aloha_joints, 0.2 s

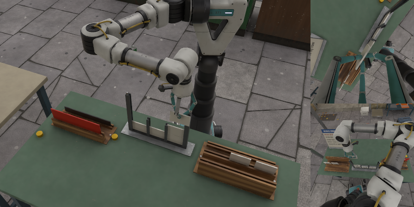R joints 92 55 -92 118 -88 90 85, 397 -166 281, -2 0 -100, -93 36 2, 13, tips 0 -6 199, 14 9 199, -13 8 199. Torso joints 424. Base. Camera 1214 -247 1223, -68 -2 -73, -3 100 0
[1.613, 0.952, -1.598, 2.067, -1.543, 1.566, 1.481, 0.07, 0.000, -0.006, 0.199, 0.014, 0.009, 0.199, -0.013, 0.008, 0.199, 0.424, 0.000, 0.000, 0.000]

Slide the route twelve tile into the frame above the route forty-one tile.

[1.604, 1.141, -1.630, 2.188, -1.565, 1.545, 1.413, 0.00, 0.000, 0.001, 0.197, 0.014, 0.004, 0.199, -0.012, 0.004, 0.199, 0.425, 0.000, 0.000, 0.000]
